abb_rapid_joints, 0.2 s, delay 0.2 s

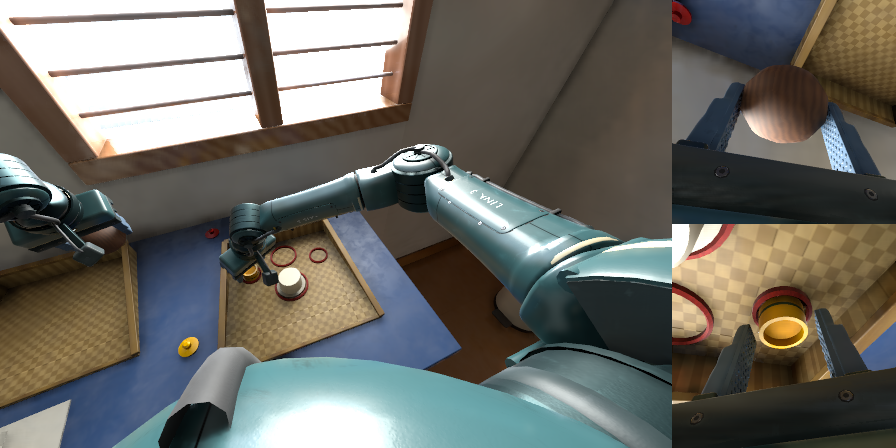R joints 78 11 -104 83 -115 59 -131, 506 41 30, 28 19 -94, -53 85 1, 51. L joints 107 50 -116 104 -112 65 -104, 560 269 185, 49 13 -86, -26 97 -1, 65. Torso joints 368. Base. Camera 105 -30 538, 65 -26 -71, -37 -93 0
T_ROB_R: MoveAbsJ [78.5,10.9,-103.7,82.5,-114.7,58.7,-131.1], vmax, fine, tool0;
T_ROB_R: g_MoveTo 51.3;
T_ROB_L: MoveAbsJ [107.2,49.8,-115.9,103.6,-112.2,64.7,-103.9], vmax, fine, tool0;
T_ROB_L: g_MoveTo 65.0;
Set_torso [368.0];
Set_base [0.0,0.0,0.0];

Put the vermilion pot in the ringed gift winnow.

T_ROB_R: MoveAbsJ [82.8,13.5,-102.1,93.3,-113.8,66.6,-120.3], vmax, fine, tool0;
T_ROB_L: MoveAbsJ [107.2,49.7,-115.8,103.8,-112.3,64.9,-103.5], vmax, fine, tool0;
T_ROB_L: g_MoveTo 57.2;
Set_base [0.0,0.1,0.0];
